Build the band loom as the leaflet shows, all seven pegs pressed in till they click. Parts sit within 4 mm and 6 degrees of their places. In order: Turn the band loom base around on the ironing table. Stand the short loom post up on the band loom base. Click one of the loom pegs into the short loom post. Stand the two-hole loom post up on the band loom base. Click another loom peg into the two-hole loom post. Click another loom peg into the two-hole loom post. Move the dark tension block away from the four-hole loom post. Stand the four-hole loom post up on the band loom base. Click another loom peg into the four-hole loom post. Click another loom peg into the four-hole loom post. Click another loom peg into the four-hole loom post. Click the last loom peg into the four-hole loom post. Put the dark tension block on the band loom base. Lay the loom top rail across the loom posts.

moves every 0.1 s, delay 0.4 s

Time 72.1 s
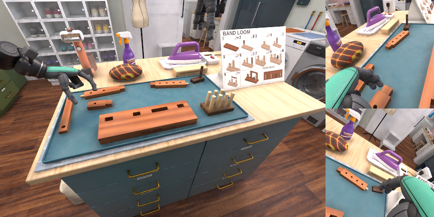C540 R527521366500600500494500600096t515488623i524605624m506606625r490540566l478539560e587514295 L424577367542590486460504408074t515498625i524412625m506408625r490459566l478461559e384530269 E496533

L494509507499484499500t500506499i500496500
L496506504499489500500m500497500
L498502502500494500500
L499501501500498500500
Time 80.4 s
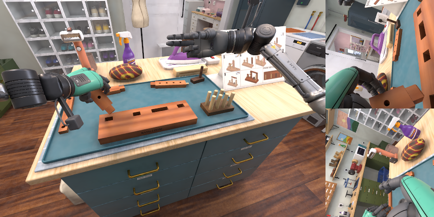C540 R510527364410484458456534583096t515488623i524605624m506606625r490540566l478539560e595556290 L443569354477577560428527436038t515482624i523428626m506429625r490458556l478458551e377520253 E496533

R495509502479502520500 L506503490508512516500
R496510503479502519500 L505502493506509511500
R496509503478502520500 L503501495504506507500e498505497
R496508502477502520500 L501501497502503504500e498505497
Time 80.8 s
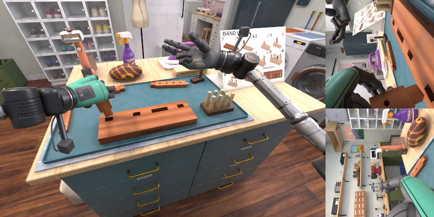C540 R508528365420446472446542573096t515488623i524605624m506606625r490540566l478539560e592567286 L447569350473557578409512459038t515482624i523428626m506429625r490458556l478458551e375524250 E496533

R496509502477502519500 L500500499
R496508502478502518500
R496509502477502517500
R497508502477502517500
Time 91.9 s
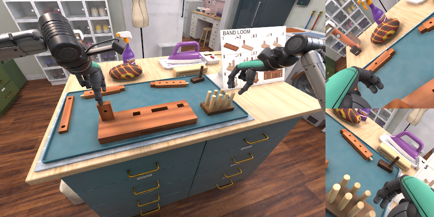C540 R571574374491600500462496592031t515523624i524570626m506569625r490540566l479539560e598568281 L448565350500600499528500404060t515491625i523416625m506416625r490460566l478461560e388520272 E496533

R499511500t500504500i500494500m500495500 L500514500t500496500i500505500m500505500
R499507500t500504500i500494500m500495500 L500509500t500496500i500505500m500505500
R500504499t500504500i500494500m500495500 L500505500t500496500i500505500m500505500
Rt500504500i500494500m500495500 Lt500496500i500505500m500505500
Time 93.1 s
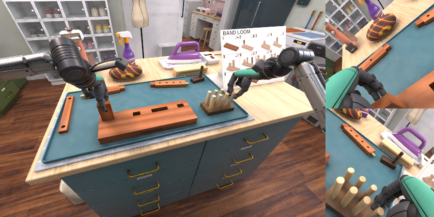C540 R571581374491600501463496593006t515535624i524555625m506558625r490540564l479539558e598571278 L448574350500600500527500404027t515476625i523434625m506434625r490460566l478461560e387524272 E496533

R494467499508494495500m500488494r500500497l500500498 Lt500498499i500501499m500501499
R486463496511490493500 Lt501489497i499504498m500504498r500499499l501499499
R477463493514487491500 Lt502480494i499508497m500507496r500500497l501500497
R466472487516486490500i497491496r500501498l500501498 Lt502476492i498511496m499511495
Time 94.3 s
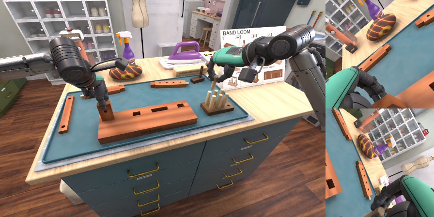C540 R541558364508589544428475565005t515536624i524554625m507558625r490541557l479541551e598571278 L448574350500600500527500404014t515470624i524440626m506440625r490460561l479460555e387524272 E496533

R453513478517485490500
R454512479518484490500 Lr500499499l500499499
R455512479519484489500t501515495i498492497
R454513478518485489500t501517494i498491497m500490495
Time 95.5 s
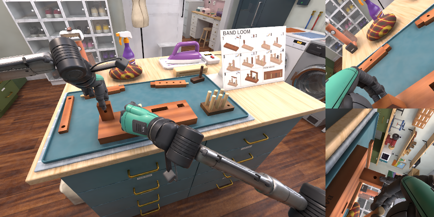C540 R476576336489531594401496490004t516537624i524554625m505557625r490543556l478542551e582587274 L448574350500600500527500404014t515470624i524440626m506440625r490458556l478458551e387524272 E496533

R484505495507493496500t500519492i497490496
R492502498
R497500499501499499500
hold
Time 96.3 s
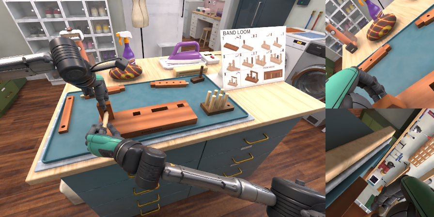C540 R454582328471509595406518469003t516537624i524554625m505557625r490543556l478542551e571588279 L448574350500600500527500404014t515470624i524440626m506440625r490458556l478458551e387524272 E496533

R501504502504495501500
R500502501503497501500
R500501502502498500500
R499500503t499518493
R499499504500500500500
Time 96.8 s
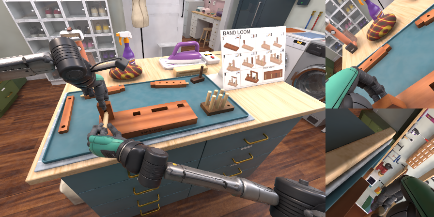C540 R454583329467506594407518466003t516537623i524554625m505557625r490543556l478542551e573588279 L448574350500600500527500404014t515470624i524440626m506440625r490458556l478458551e387524272 E496533

R499499504
hold
hold
R500500501
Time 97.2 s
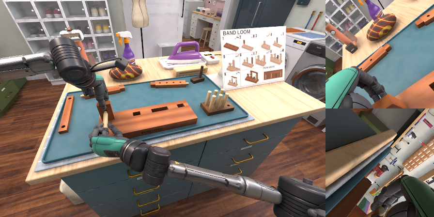C540 R454583330464503593409518464003t516537624i524554625m505557625r490543556l478542551e575587279 L448574350500600500527500404014t515470624i524440626m506440625r490458556l478458551e387524272 E496533

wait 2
R500499502 L500500499
R500499503 L500500498
R499499505499500500500 L501501498
R499499507 L501501498
R500498507499500500500 L501501498
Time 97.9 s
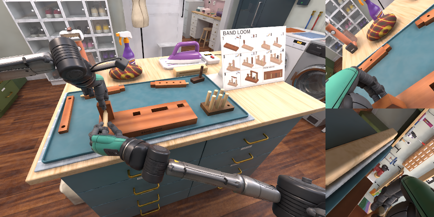C540 R454583330464503593409518464003t516537624i524554625m505557625r490543556l478542551e574587280 L448574350500600500527500404014t515470624i524440626m506440625r490458556l478458551e387524272 E496533

R500498508
R500499508499500499500 L501502497t503479492i497514494r499499500
R500500508
R500499508t498517493m501487493
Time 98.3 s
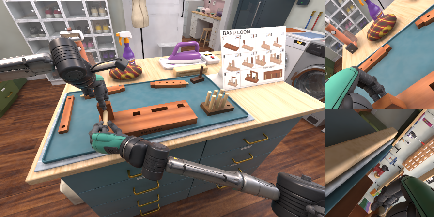C540 R453583332463504593409517463003t516537623i524554625m505557625r490543556l478542551e574586281 L448574350500600501527501404014t515469624i524440626m506439626r490458556l478458551e387524272 E496533

Lt503481493i498516494m499515493
hold
Rm500488494
R500500506t498513495i498492497m500491496 Lt503477491i497519493m499517492
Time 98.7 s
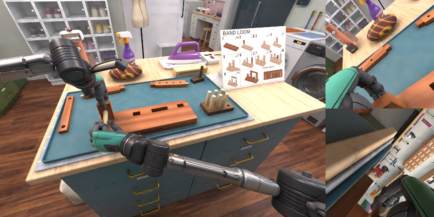C540 R453583333463505593409518462003t516537623i524554625m505557625r490543556l478542551e574585282 L448574350500600501527501404014t516467624i523438626m507438626r490457556l478458551e387524272 E496533

R500500503t499505499i499497499m500497499 L501501500t505465483i496525489m498523488l501501501
R500500500t500499500i500501500m499500500 L501501501t505462481i496526488m498524487
Rt500499500i500502500m500501500 L500501501t505462480
R500500500t500498500i500502500m500502500 Lt505461480
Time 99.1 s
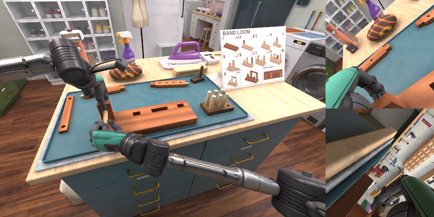C540 R453583333462505593409518462004t516537623i524554625m506558625r490543556l478542551e574584282 L448574350500600501527501404014t516467624i524438626m507438626r489457556l478458551e387524272 E496533

R501500497t500498500i500503500m500502500 Lt506460479l500499500
R503500492t500495500i500507500m500506500r500499501l500499501
R505500487t500489500i499513500m500510500r500499502l500500503
R507499485500501500500t500491500m500508500r500498506l501498505
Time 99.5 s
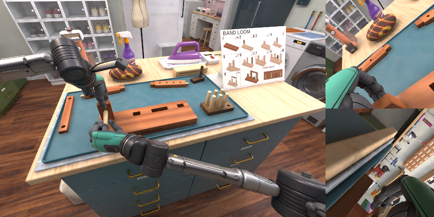C540 R453583332463505593409518463008t516535624i525556625m506560625r490543556l478542551e574585282 L448575350500600500527500404013t515468624i522440625m506440625r489457556l478459551e387524272 E496533

R509498490500502500500r500499504l500499503
R511497496501503500500r500499507l501498505
R511498499501503500500t499499501r500499505
R508498501500503500500l501499503
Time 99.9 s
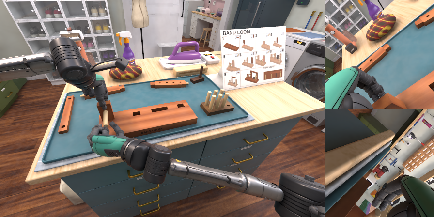C540 R455583328463505593409518463024t516528624i524565625m506567625r490542557l478541553e575586280 L448575350500600500527500404013t515468624i522440625m506440625r489457556l478458551e387524272 E496533

R504499502l500500502
Rr500500501
R500499500
hold
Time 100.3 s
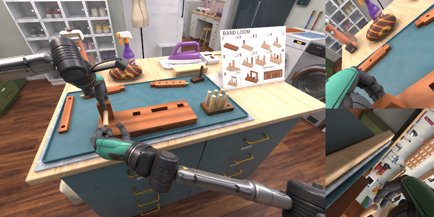C540 R460582326467505594407518467031t515524624i524570625m506570625r490540565l479539558e578587277 L448575350500600500527500404013t515468624i522440625m506440625r489457556l478458551e387524272 E496533

Lt505460479i498524489
hold
R500500501
R500500503
R499499504499500500500
R498499505
R498500506 L500501499
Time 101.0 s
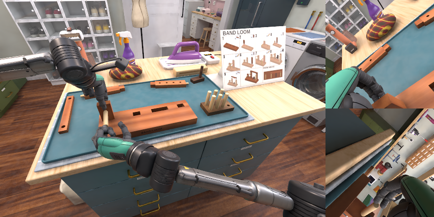C540 R460581327468505595407518468031t515523625i524570625m506570625r490540566l478539560e579587277 L448575350500600500527500404013t515468624i521440625m505440625r489457556l478458551e387524272 E496533

R499500506 L500501497e500496499
R499499508500500500500m501501500 L501502496
R499498511 L501502496t504461480
R500499513m501502501 L501503495
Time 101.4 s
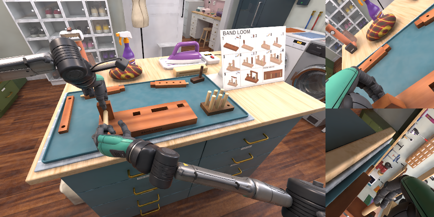C540 R460581328468506595407517467031t515523625i524570625m506569625r490540566l478539560e578587278 L448575350500600500527500404013t515468624i521440625m505440625r489457556l478458551e387524272 E496533

R500499512 L502503494
R500500511 L502503493
Ri499500501 Lt504464481i498527488m499525486
Lt506462479i499526490m499524488
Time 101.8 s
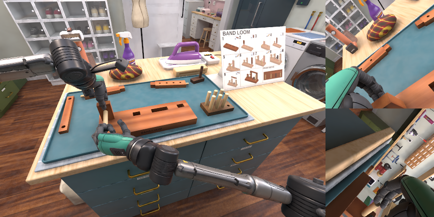C540 R459581330466506594408517466031t515523625i524570625m506569625r490540566l478539560e578586279 L448575350500600501527501404013t514467624i521438626m505438626r489457556l478458551e387524272 E496533

Rm500503501
Ri499500501
R501500508 L502502498t502480492i501514495m497514495
R501500502m501504502 L501500502t500501500i503503499m499501500
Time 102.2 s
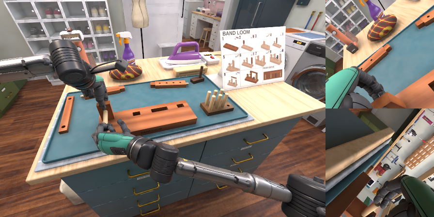C540 R459581330465507594408517465031t515523625i524570625m506569625r490540566l478539560e579585280 L448575349500600502528502404013t515465624i524437626m507437626r489457556l478458551e386524271 E496533

R501500499 L500499503499500499500t500502500i503500500m499500500
R500500499 L500499502t500501500i501498500m500499500
R500500498 L500498501t500500499i501497500m500498500
R502500496 L500496501t500501500i501497500m500497500
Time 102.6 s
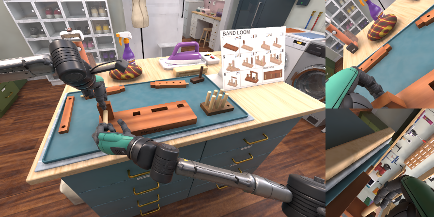C540 R459581330466506594408517465031t515523625i524570626m506570625r490540566l478539560e579585279 L448575349500600501528501404014t516465624i521436626m508436626r489457556l478458551e387524271 E496533

R506499496498501502500m500499500 L500491501t500508500i500493499m500492499r500502503l501502502
R512496499495502504500m500498499 L499486502t500514500i500489499m499489499r500501503l500501503
R519492505492503508500 L495484506501500499500t500517500i500485499m499485499r500502506l501502505
R526489512488505511500 L489485513501499497500t500518501i500484500m499484500l500501503
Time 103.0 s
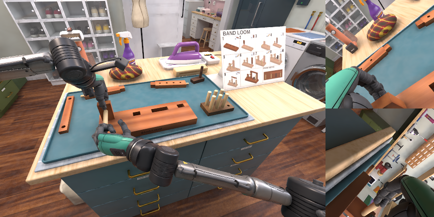C540 R460581329468506594407517467032t515523625i523570626m507572627r490540566l478539560e578586278 L448574350501600501528500404019t515469624i523434626m508435626r489457556l478458551e387524272 E496533

R532486519485506514500i501500499 L483490521501498495500l501502504
R537484526483507517500 L477498529502498494500t500508500i500494500r500500502
R539483530481507518500 L472506535503498493500r500500502l501501503e498506499
R539483531481507518500 L470513537503498492500r500500502e500509502
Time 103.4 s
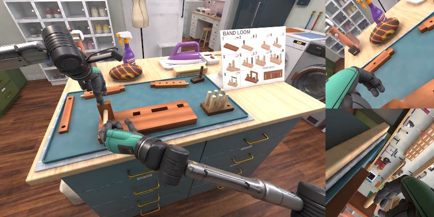C540 R466579330470512595405506469032t515523625i523570626m507571626r490540566l478539560e582586276 L447569352502600501528501404047t515483624i524421625m507421625r490459561l478460555e387523271 E496533

R539482531481507518500 L470517538503498492500r500500502e502510504
R539482531481507518500 L470520538504498492500
R539482531481508518500 L470521538504498493500r500501501
R540483531481508518500 L470523538503497493500
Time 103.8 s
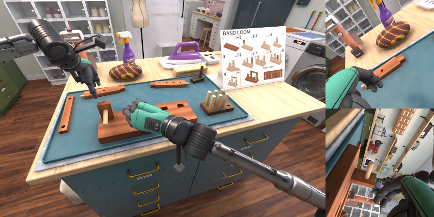C540 R483573341474531591405475482032t515523625i524570625m507570626r490540566l478539560e592582272 L437568365512599504531500405066t515494624i524413625m507413626r490459564l479461558e386524271 E496533

R540483531481508518500 L472522536503497493500
R540483531481507518500 L475520532503498494500
R540483531481507518500 L480516525503499495500
R540483531481507518500 L486512518502499497500
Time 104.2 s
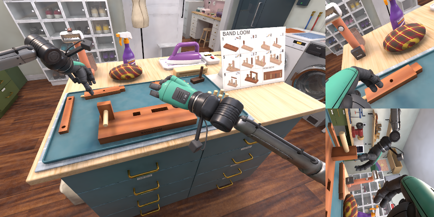C540 R500566355473550582415448504032t515523625i524570625m507570626r490540566l478539560e601575271 L424577383523597508533500406066t515494624i524413625m507413626r490460566l479462559e388530274 E496533

R537484529482507517500 L492508511501499498500
R534486526484507515500 L496503506
R527489521487505512500
R519492515491503509500
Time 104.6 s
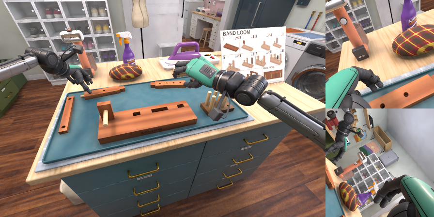C540 R517559368465564569434432530032t515523625i524570625m507570626r490540566l478539560e607566271 L414585395531594512536500407066t515494624i524413625m507413626r490460566l479462559e395536281 E496533

R512495508495502505500
R506498504498502502500
hold
L500500500
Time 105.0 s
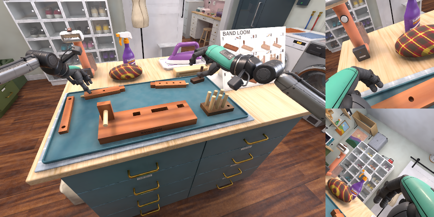C540 R530554378456570556452429551032t515523625i524570625m507570626r490540566l478539560e609561273 L413586398532594513536500407066t515494624i524413625m507413626r490460566l479462559e398538283 E496533

R500499499500500500500
hold
R500500500
L501501500t500494500i500505500m500505500
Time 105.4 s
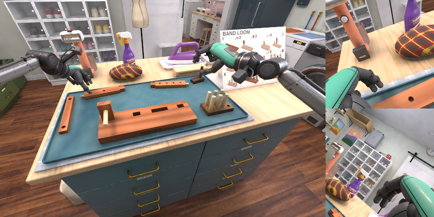C540 R532554380455571555455429555032t515523625i524570625m507570626r490540566l478539560e609560273 L413586398532594513536500407066t515494624i524413625m507413626r490460566l479462559e398538283 E496533

L502505500
L504510501i500505500m500505500
L506514502t500495500i500505500m500505500
L506515502t500496500i500505500m500505500
L505515501t500496500i500505500m500505500
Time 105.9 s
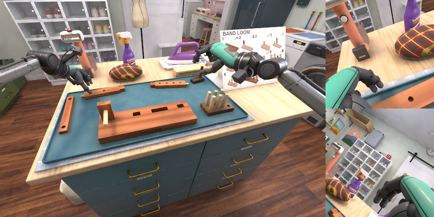C540 R532554380455571555456429555032t515523625i524570625m507570626r490540566l478539560e609560273 L413587398532594513536500407061t515491624i524415625m507415626r490460566l479462559e398538283 E496533

L504511501501499500500t500496500i500505500m500506500
L502507501t500496500i500505500m500506500
L501503500t500496500i500505500m500506500
Lt499501500i500505500m500506500
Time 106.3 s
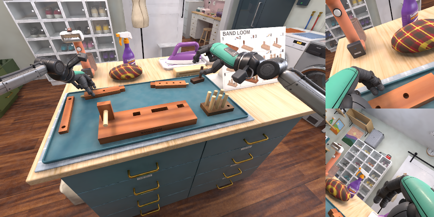C540 R532554380455571555456429555032t515523625i524570625m507570626r490540566l478539560e609560273 L415593398532594513536500407049t515486624i524421625m506421626r490460566l479462559e400540284 E496533

Lt500497500i500502500m500503499
Lt500486498i499505499m500506498r500499498l500499499
Lt501475495i499509498m499509497r500500497l501500497
Lt502472493i499511497m499511496
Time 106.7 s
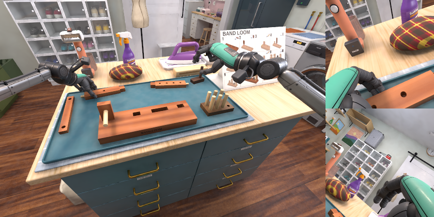C540 R532554380455571555456429555032t515523625i524570625m507570626r490540566l478539560e609560273 L416596399532594514537501407041t516483624i524426626m507427626r490460566l479462559e401542285 E496533

R498501499500498499500 L499499500t502472493i499513497m499513495r500500497l501499497
R495503499499496499500 L499497500m500514495r500500497l501499497
R489508499498492498500 L501492500500501501500e499493500
R481513497498486496500 L502486499501501502500r500500497l500500498e496490499
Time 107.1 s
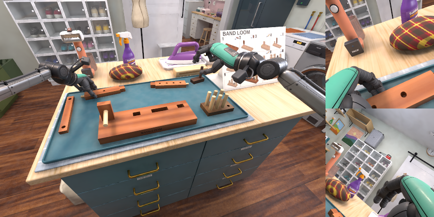C540 R532554380455571555456429555032t515523625i524570625m507570626r490540566l478539560e609560273 L416596399532594514537501407039t515482624i523428625m506428626r490460564l479461557e401542285 E496533

R475518496497481494500 L506481496502503504500e492489495
R470521496497478493500 L512476492504507508500m499513496r500499497l500500498e488487492
R467523495497475492500 L518473488506511512500e485484489
R467523495496474492500 L524473483507514516500
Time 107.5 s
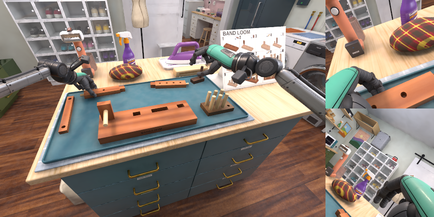C540 R529556379452573549449432552032t515523625i524570625m507570626r490540566l478539560e607561275 L416594399531594514536501407038t515481624i524428625m507428625r490460561l479460554e401541285 E496533

R468522495496476493500 L528473481509516519500r500499498l500499499
R471520496497479493500 L529473480510517520500
R476516496497483494500 L530474479510517521500
R484510497498489496500 L530475479510517521500
